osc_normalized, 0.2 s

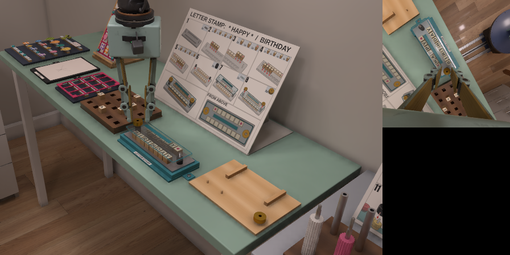R 798 -147 88, 0 0 -100, -78 63 -1, 32. Camera 269 -940 615, 57 64 -52, 76 -65 4

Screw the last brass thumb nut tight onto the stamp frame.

[0.002, -0.218, 0.034, -0.001, 0.003, 0.160, 0.64]
